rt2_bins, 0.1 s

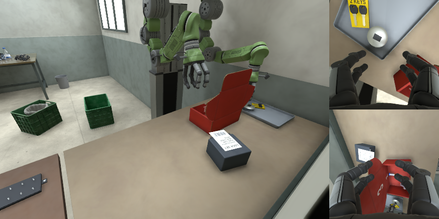R 463 -200 250, 34 -1 -94, -94 5 -34, 50, tips 19 -33 146, 18 33 146, -18 33 146, -18 -33 146. L 450 223 108, 0 -1 -100, 65 -76 1, 83, tips 19 50 147, 18 -49 147, -18 -49 147, -18 49 147. Base. Camera 940 -636 488, -75 44 -50, 50 87 1

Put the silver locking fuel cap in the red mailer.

0 128 128 128 128 128 128 153 128 128 128 128 128 128 128 128 128 128 128 128 132 136 125 128 127 134 87 128 128 128 128 128 128 128 128 128 128 128 128 128 128 128
